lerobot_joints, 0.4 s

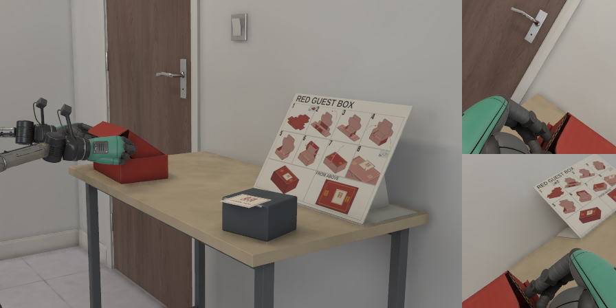R joints -3 30 -29 117 -53 -37 146, 510 -125 847, 75 58 -32, 65 -74 17, 5, tips 15 34 125, 27 58 128, 6 51 124, -10 43 56, -22 42 51. L joints 2 31 -37 115 -54 -42 150, 507 93 846, 74 -60 -31, -66 -73 -16, 6, tips 16 -37 126, 26 -63 128, 6 -53 124, -10 -43 55, -22 -42 51. Torso joints 240. Base. Camera -123 -1704 1146, 52 84 -18, 85 -52 1
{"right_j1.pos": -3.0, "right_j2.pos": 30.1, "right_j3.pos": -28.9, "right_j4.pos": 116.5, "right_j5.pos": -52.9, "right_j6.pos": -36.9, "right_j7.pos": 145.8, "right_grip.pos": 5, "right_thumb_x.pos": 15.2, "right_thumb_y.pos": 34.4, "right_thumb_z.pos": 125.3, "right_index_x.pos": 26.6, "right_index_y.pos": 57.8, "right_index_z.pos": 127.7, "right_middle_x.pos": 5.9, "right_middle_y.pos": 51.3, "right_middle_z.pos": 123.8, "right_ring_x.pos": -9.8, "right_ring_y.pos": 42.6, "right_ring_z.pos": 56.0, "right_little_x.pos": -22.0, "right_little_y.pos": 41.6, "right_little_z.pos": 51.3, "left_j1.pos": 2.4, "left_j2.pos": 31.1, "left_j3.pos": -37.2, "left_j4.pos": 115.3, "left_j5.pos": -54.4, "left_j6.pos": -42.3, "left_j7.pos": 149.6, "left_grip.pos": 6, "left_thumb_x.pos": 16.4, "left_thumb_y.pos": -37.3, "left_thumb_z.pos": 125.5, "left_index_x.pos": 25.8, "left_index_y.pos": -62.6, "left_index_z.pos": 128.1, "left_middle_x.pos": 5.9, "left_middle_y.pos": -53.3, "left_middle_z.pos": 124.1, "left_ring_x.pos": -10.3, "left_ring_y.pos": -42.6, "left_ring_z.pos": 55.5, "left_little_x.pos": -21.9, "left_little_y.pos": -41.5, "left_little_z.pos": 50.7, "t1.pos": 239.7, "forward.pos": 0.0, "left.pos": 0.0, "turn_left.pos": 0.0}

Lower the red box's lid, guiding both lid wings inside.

{"right_j1.pos": -2.4, "right_j2.pos": 30.3, "right_j3.pos": -29.4, "right_j4.pos": 116.1, "right_j5.pos": -51.8, "right_j6.pos": -36.2, "right_j7.pos": 144.8, "right_grip.pos": 0, "right_thumb_x.pos": 14.7, "right_thumb_y.pos": 51.0, "right_thumb_z.pos": 120.0, "right_index_x.pos": 21.4, "right_index_y.pos": 40.8, "right_index_z.pos": 121.9, "right_middle_x.pos": 5.7, "right_middle_y.pos": 49.7, "right_middle_z.pos": 122.6, "right_ring_x.pos": -9.9, "right_ring_y.pos": 42.4, "right_ring_z.pos": 56.1, "right_little_x.pos": -21.4, "right_little_y.pos": 40.8, "right_little_z.pos": 52.1, "left_j1.pos": 2.8, "left_j2.pos": 31.5, "left_j3.pos": -37.6, "left_j4.pos": 115.0, "left_j5.pos": -53.5, "left_j6.pos": -41.4, "left_j7.pos": 149.0, "left_grip.pos": 0, "left_thumb_x.pos": 16.5, "left_thumb_y.pos": -52.8, "left_thumb_z.pos": 120.5, "left_index_x.pos": 22.4, "left_index_y.pos": -47.4, "left_index_z.pos": 124.1, "left_middle_x.pos": 5.7, "left_middle_y.pos": -50.2, "left_middle_z.pos": 122.6, "left_ring_x.pos": -10.6, "left_ring_y.pos": -42.8, "left_ring_z.pos": 55.2, "left_little_x.pos": -21.4, "left_little_y.pos": -41.5, "left_little_z.pos": 50.7, "t1.pos": 240.3, "forward.pos": 0.0, "left.pos": -0.2, "turn_left.pos": 0.0}
